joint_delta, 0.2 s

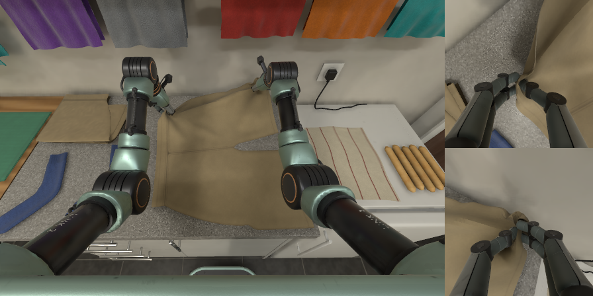R joints 44 -8 65 -6 -61 61, 795 -155 272, 73 6 -68, 39 -85 35, 0, tips 0 -8 145, 12 4 146, -12 5 145. L joints 41 -3 75 -1 -97 56, 681 211 234, 33 -2 -95, -55 -82 -17, 0, tips 0 8 145, 12 -7 147, -12 -5 147. Torso joints 777. Base. Head 0 54. Camera 129 0 768, 58 0 -82, 0 -100 0

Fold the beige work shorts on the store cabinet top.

R468498604510433396500t500528482i500477487m500480489 L477500568506466406501t500469479i500526485m500524487 B500500500
